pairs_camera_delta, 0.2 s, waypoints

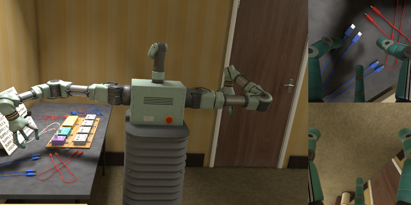R 457 39 1601, -7 96 27, -9 -28 96, 142, tips 0 -82 147, 71 41 147, -71 41 147. L -663 203 1311, 27 84 47, 93 -35 8, 70, tips 0 43 146, 37 -22 145, -37 -22 145. Base. Camera 719, 7 -96 -27

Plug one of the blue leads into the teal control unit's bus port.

R: position x=+0 y=+0 z=+0 | L: position x=-2 y=+27 z=+9 rotation rx=-3.7 ry=-15.9 rz=-12.9 grip=+1 thumb thumb_x=+0 thumb_y=+1 thumb_z=-1 index index_x=+0 index_y=+1 index_z=-1 middle middle_x=+0 middle_y=+0 middle_z=+0 | base forward=+0 left=+0 turn_left=+0.0
